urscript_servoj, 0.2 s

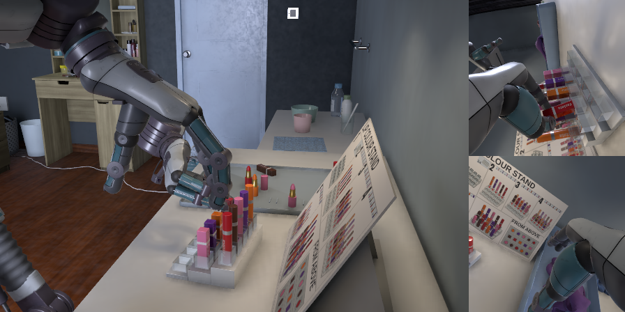R joints 106 76 -85 136 -127 72 -114, 581 -280 253, 0 0 -100, 100 0 0, 119, tips 21 -14 152, 30 130 154, 6 130 155. L joints 47 53 -63 131 -17 -27 -7, 573 34 103, 92 -11 -39, 6 99 -14, 5, tips 22 -39 153, 24 -73 155, 9 -56 79. Torso joints 475. Base. Camera 793 -796 462, -22 93 -30, 97 23 0
servoj([1.8449, 1.3186, -1.4880, 2.3697, -2.2129, 1.2597, -1.9953]) # right
rq_move(0) # right
set_thumb([0.021, -0.014, 0.152]) # right
set_index([0.030, 0.130, 0.154]) # right
set_middle([0.006, 0.130, 0.155]) # right
servoj([0.8162, 0.9283, -1.1017, 2.2865, -0.2945, -0.4697, -0.1138]) # left
rq_move(245) # left
set_thumb([0.022, -0.039, 0.153]) # left
set_index([0.024, -0.073, 0.155]) # left
set_middle([0.009, -0.056, 0.079]) # left
set_torso([0.475])
set_base([0.000, 0.000, 0.0000])

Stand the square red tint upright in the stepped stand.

servoj([0.8018, 0.9164, -1.1106, 2.2897, -0.3445, -0.4922, -0.1495]) # left
rq_move(255) # left
set_thumb([0.023, -0.045, 0.151]) # left
set_index([0.025, -0.067, 0.153]) # left
set_middle([0.009, -0.055, 0.079]) # left
set_base([0.000, 0.000, -0.0004])
